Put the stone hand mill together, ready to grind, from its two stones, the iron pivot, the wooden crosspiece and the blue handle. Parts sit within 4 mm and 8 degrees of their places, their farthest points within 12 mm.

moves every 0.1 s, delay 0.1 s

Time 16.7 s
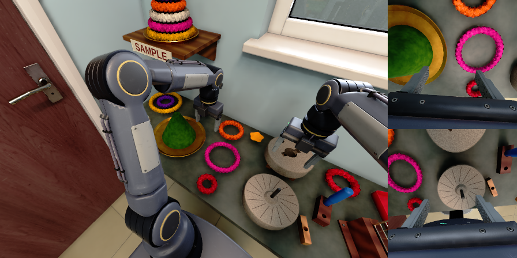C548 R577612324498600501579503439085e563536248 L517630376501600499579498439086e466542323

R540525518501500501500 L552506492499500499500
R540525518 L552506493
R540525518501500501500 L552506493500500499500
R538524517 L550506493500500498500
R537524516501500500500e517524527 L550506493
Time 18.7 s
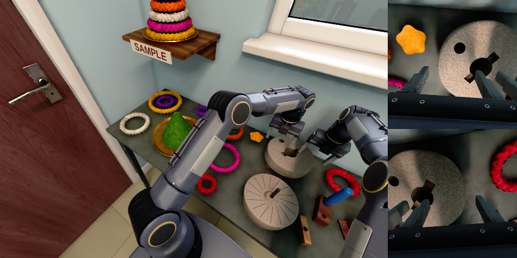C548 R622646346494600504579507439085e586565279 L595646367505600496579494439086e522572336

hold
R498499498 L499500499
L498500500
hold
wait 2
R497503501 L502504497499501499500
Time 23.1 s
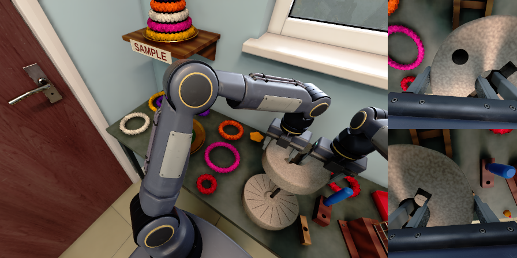C548 R595623315497600503578504438075e569536244 L571623334502600499578498438074e495543320

R477499472e503494469 L479500470
R480501476e504497475 L483502475
R484503482e505499480 L487504480
R490504489e506501489 L493504487
R495503495e505501495 L497503494
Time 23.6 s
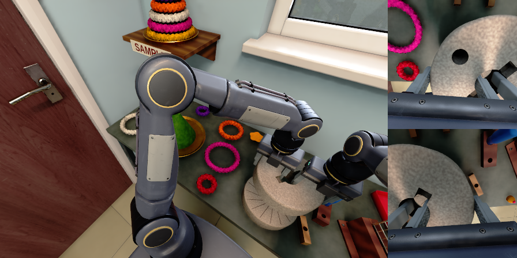C548 R585626301497600503578505438075e569533231 L561626320502600499578498438074e487539316

Re504501498 L500501497
R498497500
hold
hold
R497500500 L500501498
R497506500 L499506498
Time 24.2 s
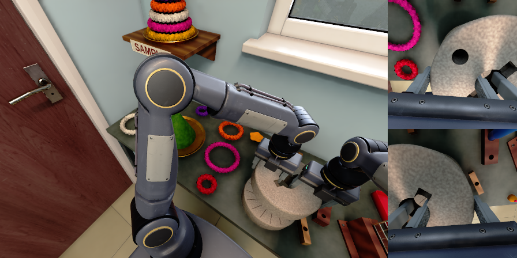C548 R584627300496600503578504438075e568533230 L560628319502600498578497438074e487539316

R497513500 L499514498
R497519500 L500520498
R498523500 L500524498
R498524499 L500524498
R498523499 L500524498
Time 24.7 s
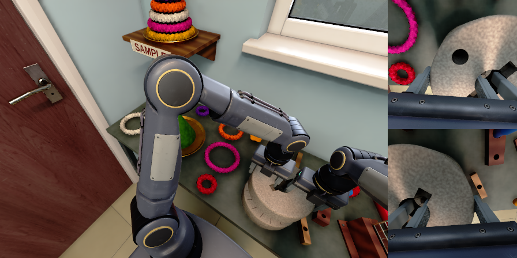C548 R584637300497600503579504438075e568534236 L560638319502600499578497438074e490540317

R498521499 L500522498
R497516500 L500517498
R497511499 L500511498
R498506499 L500507498
R498503499 L500504498
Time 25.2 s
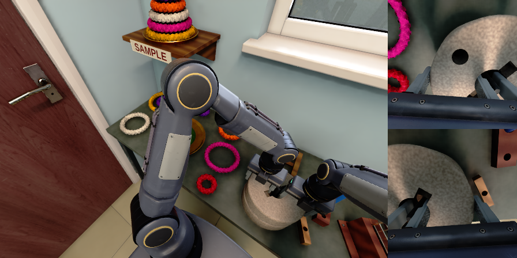C548 R584650300496600503578504438075e568536245 L560650319502600499578497438074e497543319

R498500500 L500501498
hold
hold
R497503500502500502510 L500504498496500496510
R497503500502500502505 L500504498496500496505
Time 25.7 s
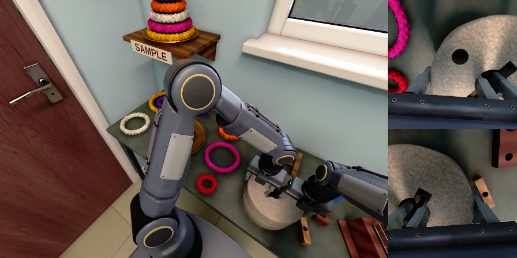C548 R584651300497600503578504438075e569537246 L560651319502600499578497438074e498543320

hold
hold
hold
hold
hold
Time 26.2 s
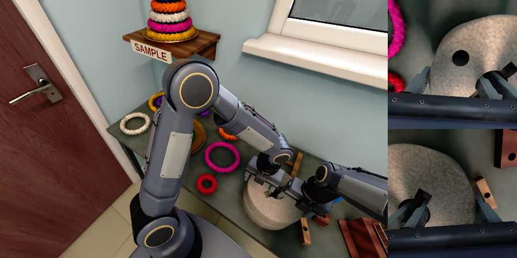C548 R584652300495600504578506438080e569537246 L560653319505600495578493438079e497544321

hold
R500495499 L499495499
R500489499 L499489499
R499479499 L500480499
R499468499 L500469499
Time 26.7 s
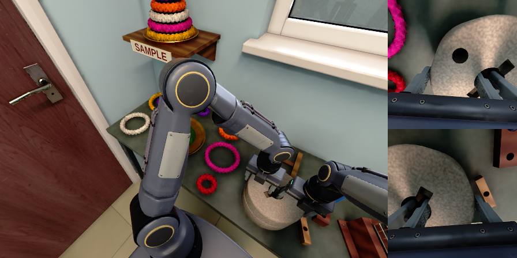C548 R584649300495600504578507438080e570536244 L560650319506600495578492438079e495543321

R500465498500499500500 L498466500
R501469498501498499500 L497470501
R504479494504496497500 L492478505
R509487489508493495500 L482483513
R512493485511490493500 L471486522
